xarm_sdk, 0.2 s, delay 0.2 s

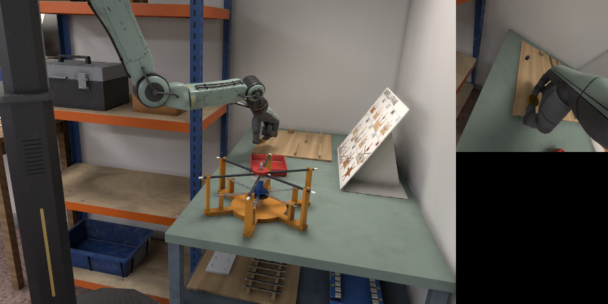R 665 16 37, 0 0 -100, 90 44 0, 11, tips 22 35 128, 23 77 130, 8 54 76, -14 51 68. Base. Camera -128 -1138 470, 46 83 -32, 88 -48 3
arm.set_servo_cartesian([665.0, 15.7, 36.9, 179.9, 0.1, 115.8])
arm.set_gripper_position(79)
arm.move_thumb(22.2, 35.3, 128.0)
arm.move_index(23.5, 76.6, 130.0)
arm.move_middle(8.0, 53.6, 76.3)
arm.move_ring(-13.6, 50.8, 68.1)
base.move(0.0, 0.0, 0.0)

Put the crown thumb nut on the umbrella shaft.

arm.set_servo_cartesian([641.5, -21.0, 55.0, 180.0, 0.1, 113.5])
arm.set_gripper_position(0)
arm.move_thumb(23.2, 43.2, 124.7)
arm.move_index(25.1, 66.7, 126.0)
arm.move_middle(8.0, 53.4, 76.3)
arm.move_ring(-13.6, 51.4, 66.8)
base.move(0.1, 0.0, 0.0)
